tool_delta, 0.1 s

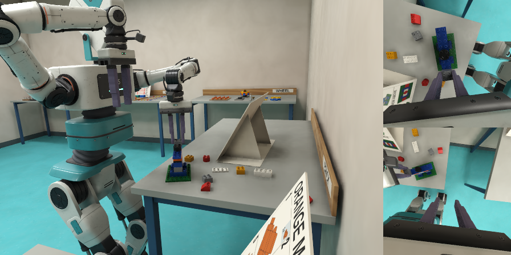R -231 98 850, 0 100 0, -39 0 -92, 48. L -70 291 1044, 0 100 0, -100 0 -2, 30. Base. Camera 411, -1 22 97, 100 5 0

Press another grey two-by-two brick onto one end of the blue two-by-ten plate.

R500500500500500500500 L500501511500500500470 B500500500
